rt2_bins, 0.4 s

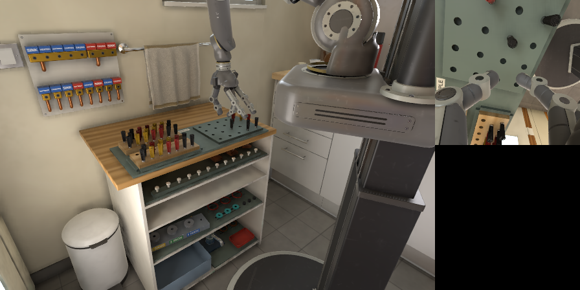R 458 -313 116, -5 2 -100, -97 24 6, 25, tips 0 -25 176, 30 124 157, 0 23 178, -30 122 160. Base. Camera 63 660 485, 36 -82 -45, -91 -40 1

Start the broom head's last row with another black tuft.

0 114 98 116 128 128 129 213 128 128 128 128 128 128 128 128 128 128 128 128 128 128 128
